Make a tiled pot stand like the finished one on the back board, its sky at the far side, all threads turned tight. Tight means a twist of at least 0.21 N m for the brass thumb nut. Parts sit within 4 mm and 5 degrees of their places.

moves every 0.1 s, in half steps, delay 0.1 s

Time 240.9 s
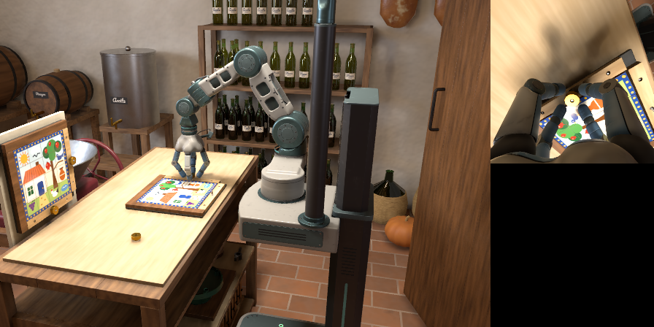C520 R446656648500600500504500400039t500470658i529500657m500529657r471500657e502549631

R502500501500388500500e502504501
R500500500500410500500
R500498500500436500500
R500500500500466500500
R500500500
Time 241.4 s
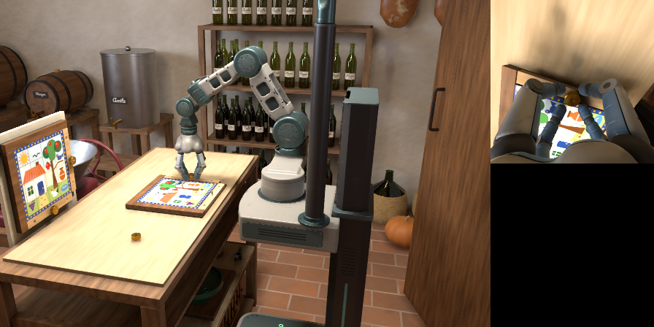C520 R446656648500600500580500440039t500470658i529500657m500529657r471500657e502549631

hold
hold
R500500500500504500500t500506500i495500500m500496500r504500500
R500500500
R500500500500506500500t500506500i495500500m500496500r504500500
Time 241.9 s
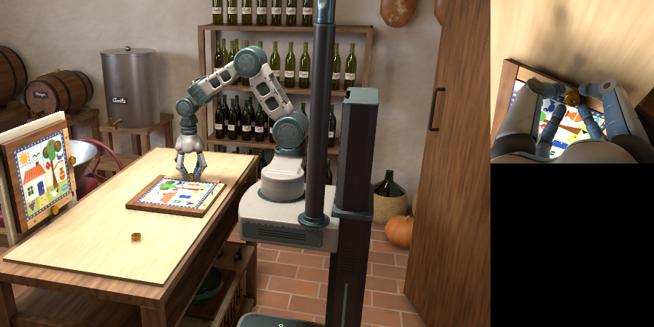C520 R446656648500600500583500444037t500472658i528500657m500528657r472500657e502549631

R500500500500510500500t500506499i495500500m500496500r504500500
R500500500500524500500t500506499i495500500m500496500r504500500
R500500500500546500500t500501500i499500500m500496500r504500500
R501500498500576500500m500501500r502500500
R501500498500602500500t500507497i490500496m500492497r507500497e500504500
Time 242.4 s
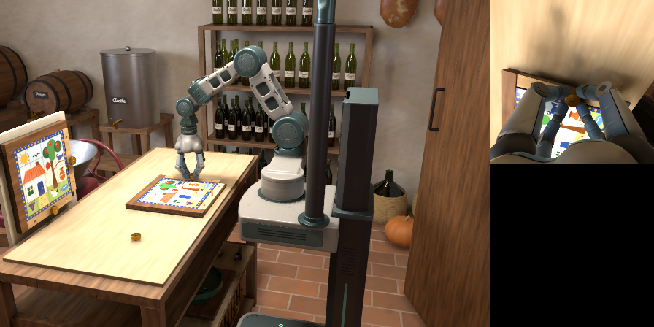C520 R446656648500600500570500429026t500478658i523500658m500523658r477500658e502549631

R500502500500614500500t500513494i481500491m500484492r515500492
R500500500500616500500t500517491i475500487m500477488r521500488
R500500497500616500500t500516492
R500500497500616500500m500479489e501500498
R500498497500614500500r520500490
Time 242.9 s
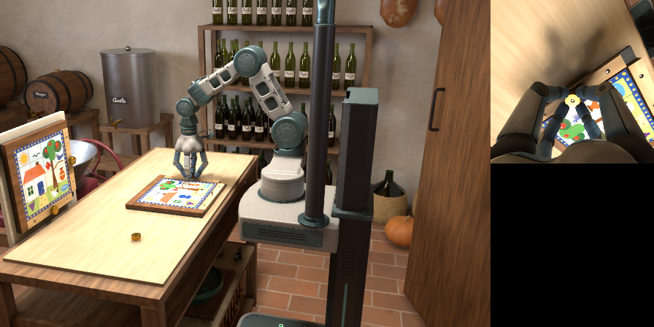C520 R446656648500600500477500403023t500480657i521500657m500522657r479500656e502548631

R498498499500614500500
R498500499498616499500
R498500499500616500500e503502500
R498500499500616500500
R498498499499616502500
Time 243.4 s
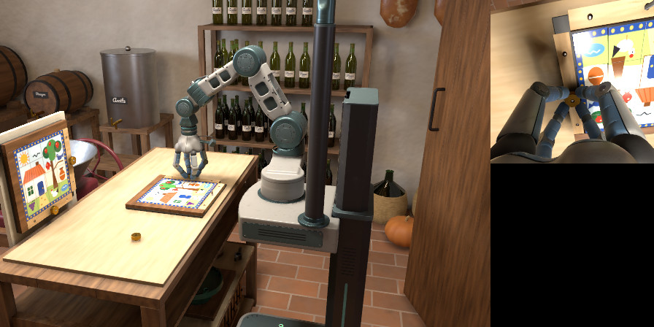C520 R446656648500600500407500463023t500480657i521500657m500522657r479500657e502549631

R498500499499616502500
R498500499500614500500
R498500499500614500500e503504500
R498500499500616500500
R498498499500616500500
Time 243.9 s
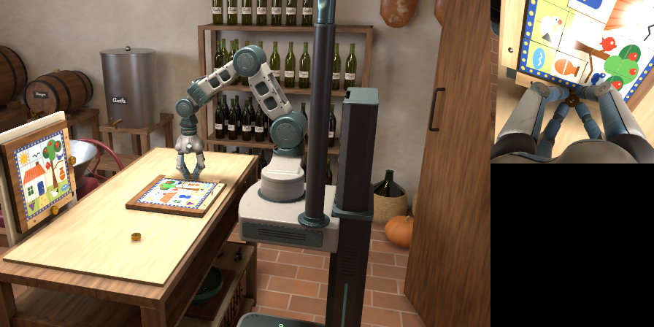C520 R446656648500600500429500571023t500480657i521500657m500522657r479500657e502549631

R498500499500616500500
R500500500502616501500
R500500500502616501500
R500500500499616502500
R500500500499616502500e507504501
